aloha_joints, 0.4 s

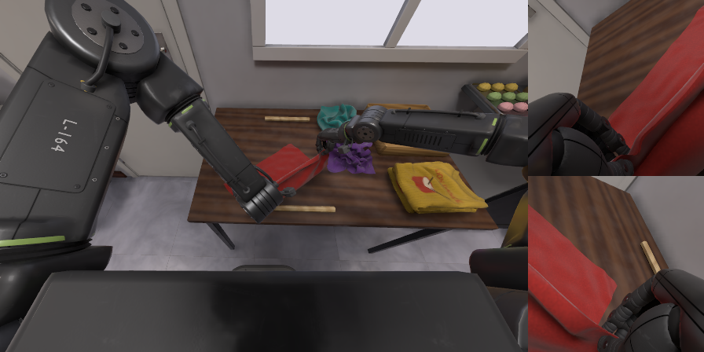R joints 96 55 -119 104 77 -33 17, 530 -209 872, -4 -4 -100, 79 62 -5, 0, tips 14 34 103, 17 46 105, 4 44 104, -10 41 103, -23 43 92. L joints 111 1 -131 131 65 -78 161, 348 36 872, -4 -2 -100, -90 -44 5, 0, tips 13 -35 103, 18 -46 105, 3 -46 105, -11 -41 103, -23 -42 92. Torso joints 706. Base. Head 0 58. Camera 122 -2 1362, 53 0 -85, 0 -100 0
[1.934, 0.009, -2.279, 2.292, 1.128, -1.368, 2.806, 0.00, 0.013, -0.035, 0.103, 0.018, -0.046, 0.105, 0.003, -0.046, 0.105, -0.011, -0.041, 0.103, -0.023, -0.042, 0.092, 1.679, 0.968, -2.071, 1.809, 1.351, -0.580, 0.290, 0.00, 0.014, 0.034, 0.103, 0.017, 0.046, 0.105, 0.004, 0.044, 0.104, -0.010, 0.041, 0.103, -0.023, 0.043, 0.092, 0.706, 0.000, 0.000, 0.000, 0.002, 1.011]

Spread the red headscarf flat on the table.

[1.895, 0.079, -2.388, 2.196, 1.055, -1.344, 2.794, 0.00, 0.014, -0.046, 0.099, 0.017, -0.038, 0.102, 0.004, -0.042, 0.104, -0.011, -0.041, 0.103, -0.023, -0.042, 0.092, 1.585, 0.800, -2.035, 1.615, 1.363, -0.491, 0.292, 0.00, 0.014, 0.043, 0.100, 0.017, 0.038, 0.102, 0.003, 0.043, 0.103, -0.010, 0.041, 0.103, -0.023, 0.043, 0.092, 0.707, 0.000, 0.000, 0.000, 0.003, 1.010]
